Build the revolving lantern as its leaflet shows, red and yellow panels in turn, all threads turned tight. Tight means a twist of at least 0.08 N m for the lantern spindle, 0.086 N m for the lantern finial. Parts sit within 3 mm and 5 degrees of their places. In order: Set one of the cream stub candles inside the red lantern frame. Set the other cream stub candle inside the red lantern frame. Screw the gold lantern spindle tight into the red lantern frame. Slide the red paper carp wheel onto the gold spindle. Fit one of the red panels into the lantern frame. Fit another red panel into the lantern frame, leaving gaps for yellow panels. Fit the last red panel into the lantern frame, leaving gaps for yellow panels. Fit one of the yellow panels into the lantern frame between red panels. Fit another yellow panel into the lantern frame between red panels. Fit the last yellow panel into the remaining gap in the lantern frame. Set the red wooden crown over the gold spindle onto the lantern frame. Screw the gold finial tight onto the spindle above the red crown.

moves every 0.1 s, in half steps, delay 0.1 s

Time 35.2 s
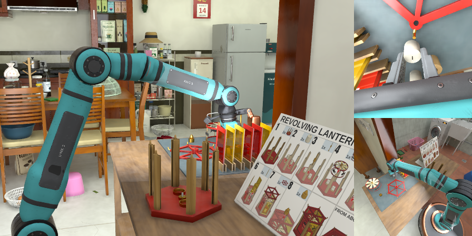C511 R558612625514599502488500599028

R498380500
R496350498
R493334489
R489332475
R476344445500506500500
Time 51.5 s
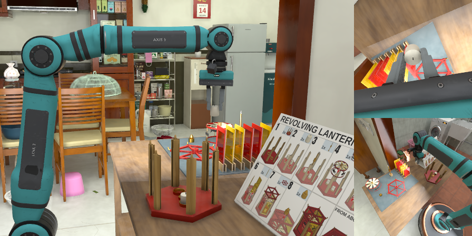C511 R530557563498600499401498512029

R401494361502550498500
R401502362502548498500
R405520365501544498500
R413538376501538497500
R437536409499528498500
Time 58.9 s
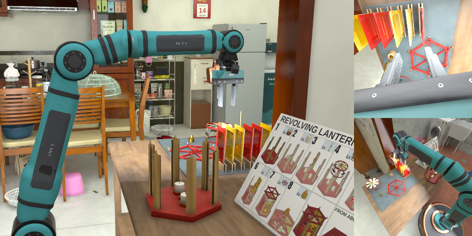C511 R552560606500600500410500456044

R583516647500446500500
R578518638500450500500
R563528612503460500500
R547538585501474498500
R528532552501486499500
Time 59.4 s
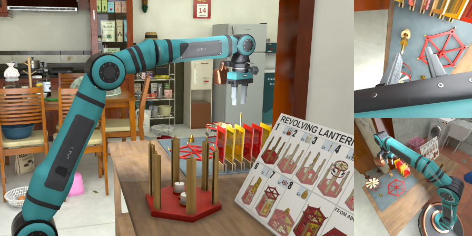C511 R566565631500600500428499431044

R513520527
hold
R500500500
hold
hold
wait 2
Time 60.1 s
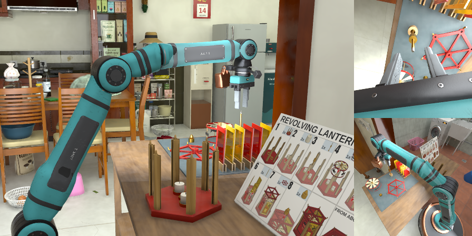C511 R568568635500600500430500429044

R499496496
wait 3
R499498499
hold
hold
R499530499
R499562499
R499594499
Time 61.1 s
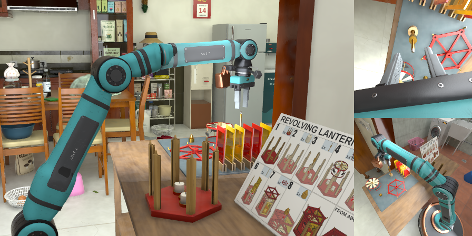C511 R568570634500600500430500429044

R499604499
R499598499
R499584499
R499558499
hold
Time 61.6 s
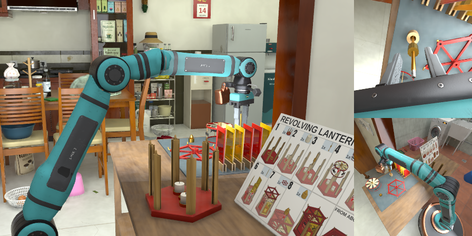C511 R568588634500600500430500429044

hold
hold
hold
R499498499501500501460
R499498499501500501460
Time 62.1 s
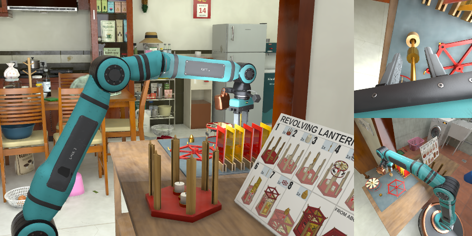C511 R568591634500600500430500429044

R499496499500500500465
hold
R499492499
R499464499
R499428499
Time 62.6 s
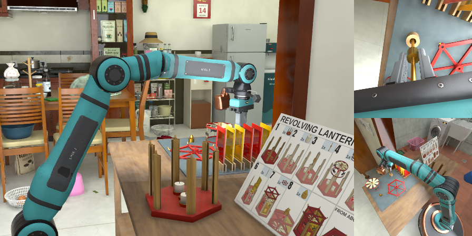C511 R568590634500600500430500429021

R499386499
R497358497
R494340491
R489336480
R475346454500498500500
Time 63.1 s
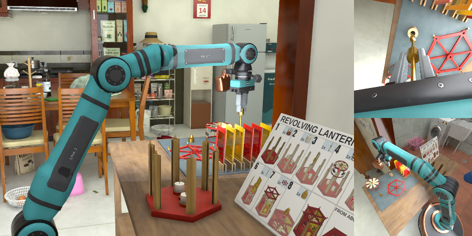C511 R568565634500600500430500429021

R461366426500496500500
R445398395500494500500
R433428373500492500500
R425460359500492500500
R421482353500490500500
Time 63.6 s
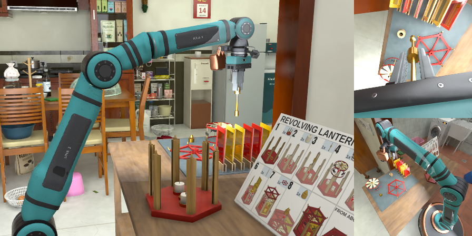C511 R560547618500600500432500426021

R420494349500490500500
R420500349500490500500
R420502348498490501500
R419504349498490501500
R419504349498490501500
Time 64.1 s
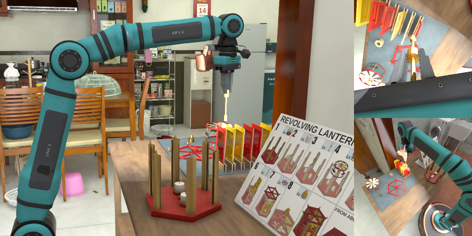C511 R545546589500600501437501422021

R420504349500490500500
R420502349500490500500
R418502349497490500500
R418502349497490500500
R419504349497490500500
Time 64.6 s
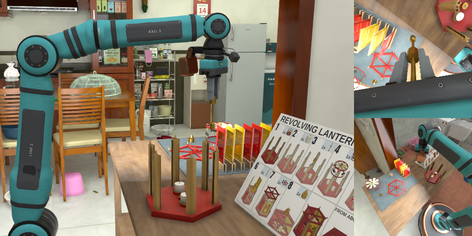C511 R528548557500600501444501417021

R419506349498490501500
R421510351498488501500
R423522353498488501500
R427532362498490501500
R445530400
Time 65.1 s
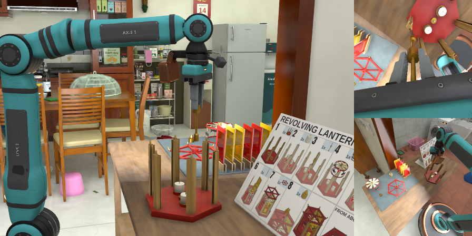C511 R514551529500600501450501413021

R467518443
hold
R496500493
hold
hold
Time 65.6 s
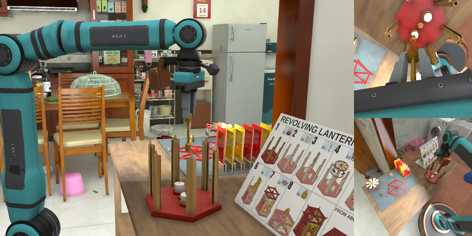C511 R510554522499600500451500413021

hold
hold
R497498502
R497498504
hold
hold
R497496502
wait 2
R484538475
